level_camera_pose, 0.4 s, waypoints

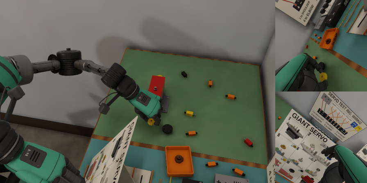R -179 593 300, 0 100 0, 98 0 -22, 96, tips 15 -12 123, 21 106 124, 4 106 125, -13 107 122, -28 104 102. L 38 805 629, 18 97 19, -86 5 51, 10, tips 15 -29 124, 15 -64 125, 7 -44 64, -10 -41 57, -22 -41 52. Base. Camera 1645, -1 72 69, 100 1 0
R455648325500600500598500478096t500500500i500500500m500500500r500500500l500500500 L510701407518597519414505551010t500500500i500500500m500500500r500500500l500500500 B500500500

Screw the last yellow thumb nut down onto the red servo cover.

L511688417518597519414505551000t501492498i501508498m500499499r500499499l500499499
